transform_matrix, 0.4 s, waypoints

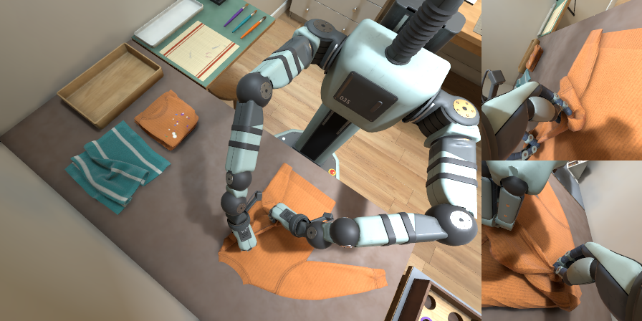R 631 -24 810, 1 -1 -100, 47 88 -1, 0, tips 13 42 101, 18 48 106, 4 44 103, -11 41 102. L 509 17 820, 7 -2 -100, 17 99 -1, 0, tips 10 -56 94, 17 -33 100, 2 -39 102, -10 -38 102. Base. Camera 711 -55 1616, -33 -18 -93, -61 79 7
right matrix: -0.883 0.470 0.007 0.631 0.469 0.883 -0.010 -0.024 -0.011 -0.006 -1.000 0.810; gripper: 0.000; thumb: 0.013 0.042 0.101; index: 0.018 0.048 0.106; middle: 0.004 0.044 0.103; ring: -0.011 0.041 0.102
left matrix: -0.983 0.169 0.068 0.509 0.169 0.986 -0.019 0.017 -0.070 -0.008 -0.998 0.820; gripper: 0.000; thumb: 0.010 -0.056 0.094; index: 0.017 -0.033 0.100; middle: 0.002 -0.039 0.102; ring: -0.010 -0.038 0.102
base: 0.000 0.000 0.000

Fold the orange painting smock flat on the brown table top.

right matrix: -0.888 0.460 0.010 0.632 0.460 0.888 -0.010 -0.019 -0.013 -0.005 -1.000 0.804; thumb: 0.019 0.073 0.078; index: 0.016 0.024 0.092; middle: 0.004 0.036 0.099
left matrix: -0.983 0.168 0.068 0.509 0.167 0.986 -0.018 0.026 -0.070 -0.006 -0.998 0.806; thumb: 0.018 -0.071 0.082; index: 0.016 -0.020 0.092; middle: 0.004 -0.032 0.098
